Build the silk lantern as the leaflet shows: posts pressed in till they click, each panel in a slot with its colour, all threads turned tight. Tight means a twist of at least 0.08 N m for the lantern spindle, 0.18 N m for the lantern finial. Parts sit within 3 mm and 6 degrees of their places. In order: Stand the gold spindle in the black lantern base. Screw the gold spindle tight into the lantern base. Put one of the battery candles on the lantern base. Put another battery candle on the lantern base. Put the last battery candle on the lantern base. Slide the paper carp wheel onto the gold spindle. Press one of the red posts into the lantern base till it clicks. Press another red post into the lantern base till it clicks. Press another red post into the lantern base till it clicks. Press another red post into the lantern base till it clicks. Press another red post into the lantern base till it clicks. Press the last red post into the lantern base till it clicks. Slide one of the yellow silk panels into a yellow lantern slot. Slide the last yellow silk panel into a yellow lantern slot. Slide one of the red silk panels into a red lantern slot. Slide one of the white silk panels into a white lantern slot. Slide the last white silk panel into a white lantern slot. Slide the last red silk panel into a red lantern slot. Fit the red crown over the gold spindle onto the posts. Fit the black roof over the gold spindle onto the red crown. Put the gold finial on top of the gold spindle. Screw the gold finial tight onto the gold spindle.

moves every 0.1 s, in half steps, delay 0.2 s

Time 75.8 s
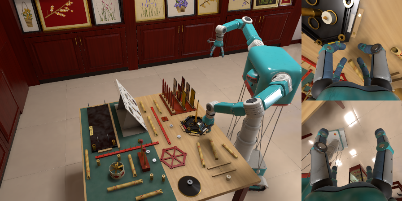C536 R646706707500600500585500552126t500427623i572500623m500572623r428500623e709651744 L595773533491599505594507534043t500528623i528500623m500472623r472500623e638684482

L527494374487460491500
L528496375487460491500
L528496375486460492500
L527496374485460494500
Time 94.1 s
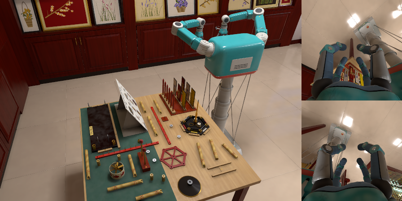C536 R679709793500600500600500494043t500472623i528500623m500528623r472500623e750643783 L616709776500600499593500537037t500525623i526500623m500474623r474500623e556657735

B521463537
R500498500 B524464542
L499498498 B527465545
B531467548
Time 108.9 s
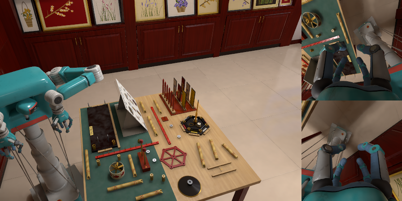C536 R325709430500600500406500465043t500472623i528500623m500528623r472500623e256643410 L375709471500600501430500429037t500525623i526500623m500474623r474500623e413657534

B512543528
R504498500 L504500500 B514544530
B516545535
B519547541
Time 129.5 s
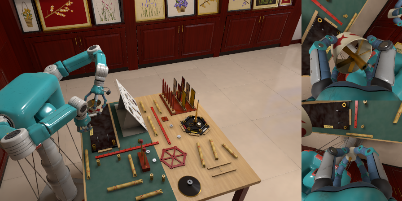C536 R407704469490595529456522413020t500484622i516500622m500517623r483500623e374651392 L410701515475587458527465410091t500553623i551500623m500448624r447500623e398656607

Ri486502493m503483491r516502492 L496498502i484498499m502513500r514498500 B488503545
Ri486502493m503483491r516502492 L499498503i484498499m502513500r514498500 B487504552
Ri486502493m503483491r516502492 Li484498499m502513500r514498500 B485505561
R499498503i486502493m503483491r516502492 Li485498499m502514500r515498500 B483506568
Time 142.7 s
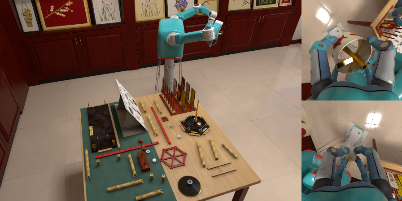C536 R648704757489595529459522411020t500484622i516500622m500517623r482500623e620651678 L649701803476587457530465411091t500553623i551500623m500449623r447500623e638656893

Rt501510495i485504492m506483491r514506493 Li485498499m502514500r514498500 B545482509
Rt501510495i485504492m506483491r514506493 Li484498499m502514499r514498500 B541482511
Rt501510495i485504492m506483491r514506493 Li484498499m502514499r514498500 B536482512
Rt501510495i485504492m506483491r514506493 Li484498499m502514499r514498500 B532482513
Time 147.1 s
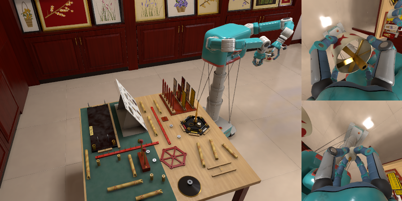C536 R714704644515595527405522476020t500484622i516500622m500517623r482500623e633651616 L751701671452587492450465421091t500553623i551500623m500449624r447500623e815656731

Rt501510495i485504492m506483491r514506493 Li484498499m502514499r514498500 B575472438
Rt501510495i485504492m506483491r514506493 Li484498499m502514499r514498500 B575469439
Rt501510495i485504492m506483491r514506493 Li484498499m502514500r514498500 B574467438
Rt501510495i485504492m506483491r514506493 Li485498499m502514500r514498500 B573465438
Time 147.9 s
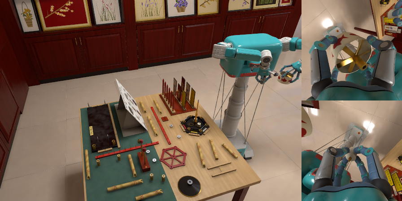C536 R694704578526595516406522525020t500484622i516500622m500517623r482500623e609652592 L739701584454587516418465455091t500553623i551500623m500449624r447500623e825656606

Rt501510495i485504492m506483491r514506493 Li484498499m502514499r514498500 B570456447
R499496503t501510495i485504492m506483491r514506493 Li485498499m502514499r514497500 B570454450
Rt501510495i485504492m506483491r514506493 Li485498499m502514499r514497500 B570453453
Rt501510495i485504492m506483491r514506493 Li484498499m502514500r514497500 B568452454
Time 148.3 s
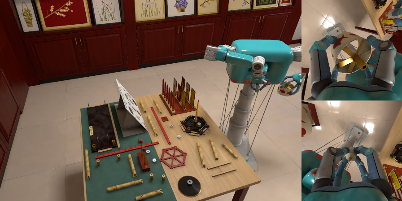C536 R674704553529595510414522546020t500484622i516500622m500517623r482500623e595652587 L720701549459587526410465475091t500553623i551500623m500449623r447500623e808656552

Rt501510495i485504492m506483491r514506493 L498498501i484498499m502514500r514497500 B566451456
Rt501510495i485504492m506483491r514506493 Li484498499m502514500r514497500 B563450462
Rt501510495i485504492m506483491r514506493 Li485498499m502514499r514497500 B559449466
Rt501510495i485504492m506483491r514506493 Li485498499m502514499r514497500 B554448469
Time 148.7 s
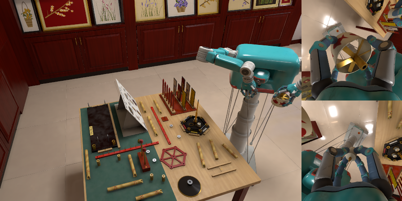C536 R652704535531595503425522562020t500484622i516500622m500517623r482500623e582652583 L696701521465587534407465493091t500553623i551500623m500449624r447500623e784656507

Rt501510495i485504492m506483491r514506493 Li485498499m502514499r514497500 B550447473
Rt501510495i485504492m506483491r514506493 Li484498499m502514499r514497500 B546446478
Rt501510495i485504492m506483491r514506493 Li484498499m502514499r514497500 B542445482
Rt501510495i485504492m506483491r514506493 Li484498499m502514500r514497500 B537444486
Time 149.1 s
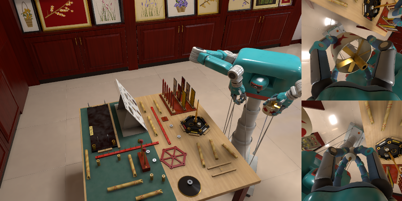C536 R632704522531595499435522573020t500484622i516500622m500517623r482500623e571652582 L673701502471587539407465508091t500553623i551500623m500449623r447500623e759656476

Rt501510495i485504492m506483491r514506493 Li485498499m502514500r514497500 B532443491
Rt501510495i485504492m506483491r514506493 Li485498499m502514500r514497500 B527442496
Rt501510495i485504492m506484491r514506493 Li485497499m502514499r514497500 B523441501
Rt501510495i485504493m506484492r514506493 Li484497499m502514499r514497500 B518440505
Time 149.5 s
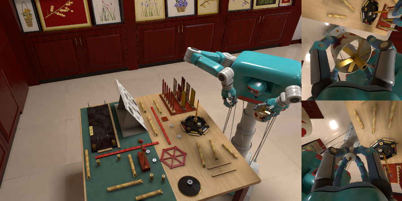C536 R618704516531595496443522580020t500484622i516500622m500517623r482500623e564652581 L657701492475587542408465518091t500553623i551500623m500449624r447500623e741656458

Rt501510495i485504492m506483491r514506493 Li484497499m502514499r514497500 B512440510
R503496502t501510495i485504492m506483491r514506493 Li484497499m502514499r514497500 B507439515
Rt501510495i485504492m506484491r514506493 Li485497499m502514499r514497500 B502439518
Rt501510495i485504493m506484492r514506493 Li485497499m502514500r514497500 B499439512
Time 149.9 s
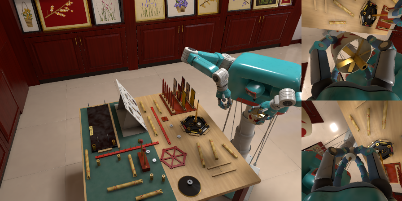C536 R612704513530595494447522582020t500484622i516500623m500517623r482500623e561651581 L649701487477587543409465522091t500553623i551500623m500449623r447500623e734656450

Rt501510495i485504493m506484492r514506493 Li484497499m502514500r514497500 B495441478
R498498503t501510495i485504492m506483491r514506493 Li484497499m502514500r514497500 B493443441
Rt501510495i485504492m506483491r514506493 Li485497499m502514499r514497500 B493442425
R497498505t501510495i485504492m506483491r514506493 L497498505i485497499m502514499r514497500 B493441417
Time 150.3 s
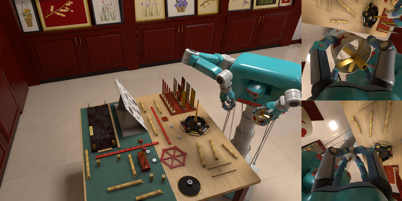C536 R615704511530595496444522580020t500484622i516500623m500517623r483500623e562652579 L654701487475587542408465518091t500553623i551500623m500449624r447500623e737656453

Rt501510495i486504493m506483491r514506493 L497498501i485497499m502514499r514497500 B494438424
Rt501510495i486504493m506483491r514506493 Li484497499m502514499r514497500 B494436433
Rt501510495i485504492m506483491r514506493 Li484497499m502514499r514497500 B493433435
Rt501510495i485504492m506483491r514506493 Li484497499m502514500r514497500 B492431431
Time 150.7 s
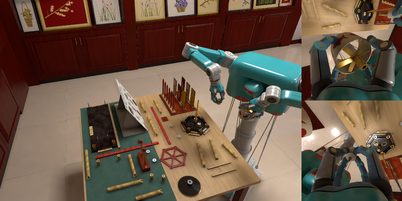C536 R603704530528595488465522591020t500484622i515500623m500517623r482500623e568652609 L635701498486587547415465540091t500553623i551500623m500449623r447500623e707656444

Rt501510495i485504492m506483491r514506493 Li485497499m502514500r514497500 B491430415
R498496506t501510495i486504492m506483491r514506493 Li485497499m502514500r514497500 B492427416
Rt501510495i486504493m506483491r514506493 Li485497499m502514499r514497500 B495425442
Rt501510495i486504493m506483491r514506493 Li484497499m502514499r514497500 B496422471
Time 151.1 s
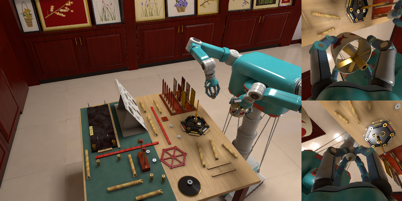C536 R599703545526595484481522596020t500484622i515500623m500517623r482500623e576652626 L625700507494587549423465553091t500553623i551500623m500449623r447500623e689656443

Rt501510495i485504493m506483492r514506493 Li484497499m502514499r514497500 B496420489
R508496498t501510495i485504492m506483491r514506493 L508496496i485497499m502514499r514497500 B495418497
Rt501510495i485504492m506483491r514506493 Li485497499m502514500r514497500
Rt501510495i485504492m506483491r514506493 Li484497499m502514500r514497500
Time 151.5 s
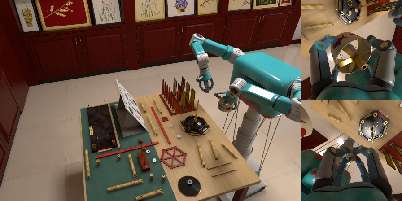C536 R594704558523595480496522598020t500484622i516500623m500517623r482500623e584652642 L614701517502587549432465565091t500553623i551500623m500449623r447500623e668656443

Rt501510495i485504492m506483491r514506493 Li484497499m502514500r514497500
Rt501510495i485504492m506483491r514506493 Lt500491500i485497499m502514499r514497500
Rt501510495i485504492m506483491r514506493 Li485497499m502514499r514497500
Rt501510495i485504492m506483491r514506493 Li485497499m502514499r514497500
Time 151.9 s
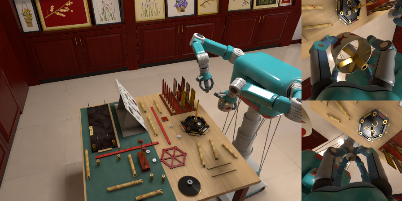C536 R594704559523595480497522598020t500484622i515500623m500517623r482500623e585652643 L613701518502587549433465566091t500553623i551500623m500449624r447500623e666656443

R502498498t501510495i485504492m506483491r514506493 Li484497499m502514499r514497500
Rt501510495i485504492m506483491r514506493 Li484497499m502514499r514497500
Rt501510495i485504492m506483491r514506493 Li485497498m502514499r514497500
Rt501510495i485504492m506483491r514506493 Li485497498m502514499r514497500
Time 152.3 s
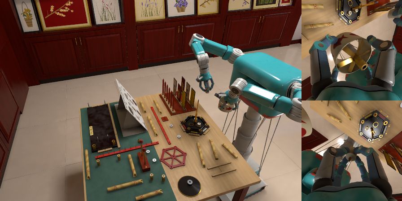C536 R594704557524595480494522597020t500484622i515500623m500517623r482500623e584652641 L614701516501587549431465564091t500553623i551500623m500449623r447500623e670656443

Rt501510495i485504492m506483491r514506493 Li485497499m502514500r514497500 B500500504 E497500
R500498496t501510495i485504492m506483491r514506493 L500498498500498500500i485497499m502514499r514497500 E479497
R503500482502496500500t501510495i485504492m506483491r514506493 L506498486i485497499m502514499r514497500 E451493
R504496500500498500500t501510495i485504492m506483491r514506493 L504498498500500500500i485497499m502514499r514497500 E427489
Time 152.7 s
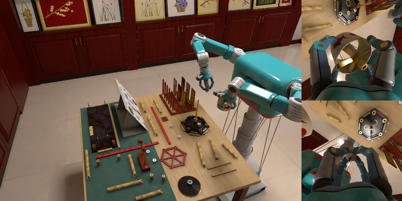C536 R593704557524595480494522597020t500484622i515500623m500517623r482500623e582652639 L614700516501588548431465563091t500553623i551500623m500449623r447500623e670656442

R504494522t501510495i485504492m506483491r514506493 L502494518i485497499m502514500r514497500 E422489
R502496516498504500500t501510495i485504492m506483491r514506493 Li485497499m502514500r514497500 E441491
R500498500500502500500t501510495i485504492m506483491r514506493 L498498498i485497499m502514500r514497500
Rt501510495i485504492m506483491r514506493 L499498496i485497499m502514499r514497500
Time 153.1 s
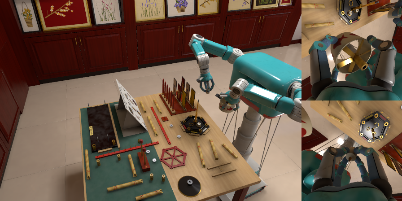C536 R594704558524595480494522597020t500484622i515500623m500517623r482500623e584652641 L615701517501587548431465564091t500553623i551500623m500449623r447500623e670656443

R502498499t501510495i485504492m506483491r514506493 Li485497499m502514499r514497500
Rt501510495i485504492m506483491r514506493 L505496503i485497499m502514499r514497500
Rt501510495i485504492m506483491r514506493 Li485497499m502514499r514497500
R501498497t501510495i485504492m506483491r514506493 Li485497499m502514500r514497500
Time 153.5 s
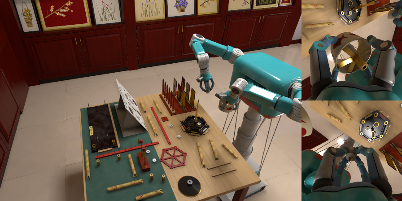C536 R595704558523595480495522597020t500484622i515500623m500517623r482500623e584652641 L614701517501587549432465564091t500553623i551500623m500449623r447500623e669656443

Rt501510495i485504492m506483491r514506493 Li485497499m502514500r514497500
R503486501t501510495i485504492m506483491r514506493 L509496495500498500500i485497499m502514500r514497500
R503468501t501510495i485504492m506483491r514506493 L519496481500496500500i485497499m502514499r514497500
R502446499500498500500t501510495i485504492m506483491r514506493 L538496456500490500500i485497499m502514499r514497500
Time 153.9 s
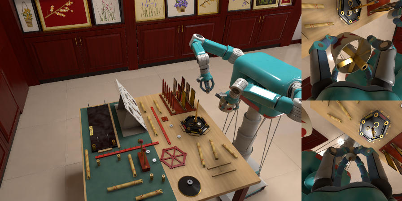C536 R594704557524595480495522597020t500484622i515500623m500517623r482500623e584651641 L614701516501587549431465564091t500553623i551500623m500449623r447500623e670656442

R499426498501496502500t501510495i485504492m506483491r514506493 L558494433500486500500i485497499m502514499r514497500
R479436486501474504500t501510495i485504492m506483491r514506493 L570492416500482500500i485497499m502514499r514497500
R446466471504442505500t501510495i485504492m506483491r514506493 L574492411497480499500i485497499m502514499r514497500
R425504463504424505500t501510495i485504492m506483491r514506493 L573496407499480498500i485497499m502514500r514497500
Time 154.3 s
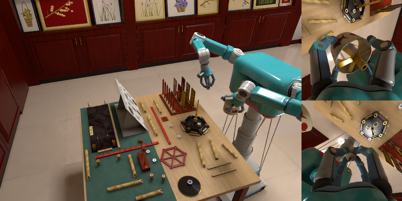C536 R593692557523595481491522597020t500484622i515500623m500517623r482500623e585647638 L623700505497587548426465558091t500553623i551500623m500449623r447500623e687656434

R419532463503418503500t501510495i485504492m506483491r514506493 L573496407499482498500i485497499m502514500r514497500
R429560475502422499500t501510495i485504492m506483491r514506493 L575494408500482500500i485497499m502514500r514497500
R442588489501434497500t501510495i485504492m506483491r514506493 L576492410500480500500i485497499m502514499r514497500
R461608504499454498500t501510495i485504492m506483491r514506493e491558473 L575492413502480499500i485497499m502514499r514497500
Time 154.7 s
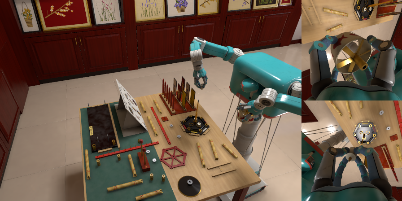C536 R578695550528596497441519578020t500484622i515500623m500517623r482500623e583656618 L639700484490588547418466546091t500553623i551500623m500449623r447500623e715656429

R478616518500474500500t501510495i485504492m506483491r514506493e489556506 L568494417502482499500i485497499m502514499r514497500
R491618524500486500500t501510495i485504492m506483491r514506493e487560519 L555494431500486500500i485497499m502514499r514497500
R495618525498490501500t501510495i485504492m506483491r514506493e489558516 L540494453500490500500i485497499m502514500r514497500
R495618525498490501500t501510495i485504492m506483491r514506493 L521498474i485497499m502514500r514497500
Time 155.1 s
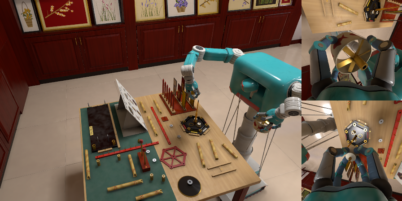C536 R570719551529596506421520557020t500484622i515500623m500517623r482500623e581669616 L654699465483587546413465534091t500553623i551500623m500449623r447500623e737654434

R495618525499492498500t501510495i485504492m506483491r514506493 Li485497499m502514500r514497500
R495614523499492498500t501510495i485504492m506483491r514506493 Li485497499m502514499r514497500
R495618525500492500500t501510495i485504492m506483491r514506493 Li485497499m502514499r514497500
R501612523500492500500t501510495i485504492m506483491r514506493 Li485497499m502514499r514497500
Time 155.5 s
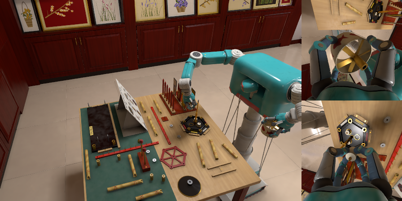C536 R569741555529595507417521552020t500484622i515500623m500517623r482500623e580679619 L657699460481587545412465531091t500553623i551500623m500449623r447500623e740655435

R509604522500492500500t501510495i485504492m506483491r514506493 Li485497499m502514499r514497500
R516584518t501510495i485504492m506483491r514506493 Li485497499m502514500r514497500
R523564513t501510495i485504492m506483491r514506493 Li485497499m502514500r514497500
R524542509t501510495i485504492m506483491r514506493 L503496501i485497499m501514500r514497500
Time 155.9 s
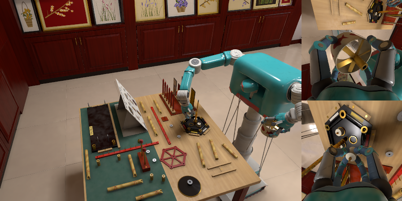C536 R569769561530595510414522546020t500484622i515500623m500517623r482500623e581695619 L657699460482587545412465531091t500553623i551500623m500449623r447500623e740655435

R519528506t501510495i485504492m506483491r514506493 Li485497499m501514499r514497500
R512514505t501510495i485504492m506483491r514506493 L503498501500498500500i485497499m501514499r514497500
Rt501510495i485504492m506483491r514506493 Li485497499m501514499r514497500
Rt501510495i485504492m506483491r514506493 Li485497499m501514499r514497500
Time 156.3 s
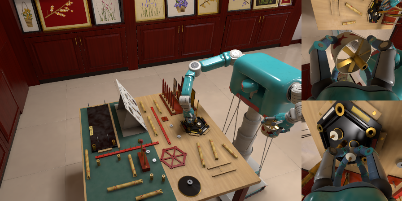C536 R574778563529595509414522546020t500484622i515500623m500517623r482500623e582699620 L657699460482587545412465531091t500553623i551500623m500449623r447500623e740655435

Rt501510495i485504492m506483491r514506493 L502496499i485497499m501514500r514497500
Rt501510495i485504492m506483491r514506493 Li485497499m501514500r514497500
Rt501510495i485504492m506483491r514506493 Li485497499m501514500r514497500
Rt501510495i485504492m506483491r514506493 Li485497499m501514499r514497500
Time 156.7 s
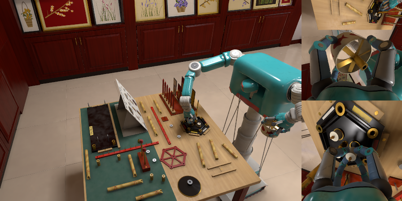C536 R574778563529595509414522546020t500484622i515500623m500517623r482500623e582699621 L657699460481587545411465530091t500553623i551500623m500449623r447500623e741655435

Rt501510495i485504492m506483491r514506493 Li485497499m501514499r514497500
Rt501510495i485504492m506483491r514506493 Li485497499m501514499r514497500
R503502497497500505500t501510495i485504492m506483491r514506493 Li485497499m501514499r514497500
R508510493494500515500t501510495i485504492m506483491r514506493 Li485497499m501514500r514497500
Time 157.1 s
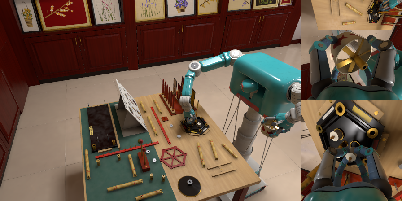C536 R574778563529595509414522546020t500484622i515500623m500517623r482500623e582699621 L657698460481587545411465530091t500553623i551500623m500449623r447500623e741655435

R508514493496500514500t501510495i485504492m506483491r514506493 Li485497499m501514500r514497500
R505514496t501510495i485504492m506483491r514506493 Li485497499m501514500r514497500
R502516499t501510495i485504492m506483491r514506493 Li485497499m501514499r514497500
R501516502t501510495i485504492m506483491r514506493 Li485497499m501514499r514497500
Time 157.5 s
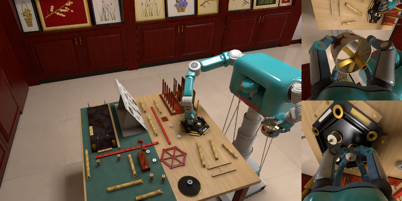C536 R575781561522597507413517546020t500484622i515500623m500517623r482500623e582699621 L657698460481587545411465530091t500553623i551500623m500449623r447500623e741655435

R501510502t501510495i485504492m506483491r514506493 L501498502i485497499m501514499r514497500
Rt501510495i485504492m506483491r514506493 Li485497499m501514499r514497500
Rt501510495i485504493m506483491r514506494 Li485497499m501514500r514497500
Rt501510495i486504493m506483491r514506493 Li485497499m501514500r514497500
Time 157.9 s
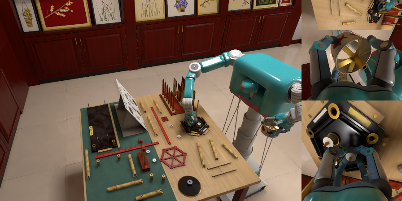C536 R575784561522597507413517546020t500484622i515500623m500517623r482500623e582701621 L657699460481587545411465530091t500553623i551500623m500449623r447500623e741655435

Rt501510495i486504493m506483491r514506493 Li485497499m501514500r514497500
Rt501510495i485504492m506483491r514506493 Li485497499m501514499r514497500
Rt501509495i486503493m502484492r512503494 Li485497499m501514499r514497500
Rt500504498i494502497m502493497r506502498 Li485497499m501514499r514497500
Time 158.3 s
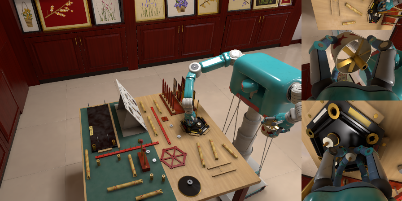C536 R575784561522597507413517546020t500484622i515500623m500517623r482500623e582701621 L657699460481587545411465530091t500553623i551500623m500449623r447500623e741655435

Rt500499500i501500500m500501500r499500500 Li485497499m501514499r514497500
Rt500498500i502500500m500502500r498500500 Li485497499m501514500r514497500
Rt500497500i503500500m500503500r497500500 Li485497499m501514500r514497500
Rt500496500i504500500m500503500r497500500 Li485497499m501514500r514497500
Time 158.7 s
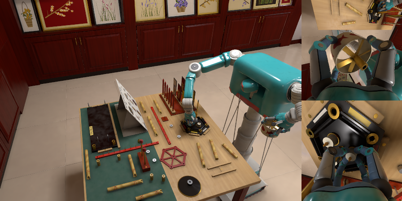C536 R575784561522597507413517546023t500482623i517500623m500518623r481500623e582701621 L657699460481587545411465530091t500553623i551500623m500449623r447500623e741655435

Rt500494500i507500500m500506500r494500500 Li485497499m501514499r514497500
Ri507500500r496500500 Li485497499m501514499r514497500
Rm500504500r497500500 Li485497499m501514499r514497500
Li485497499m501514499r514497500
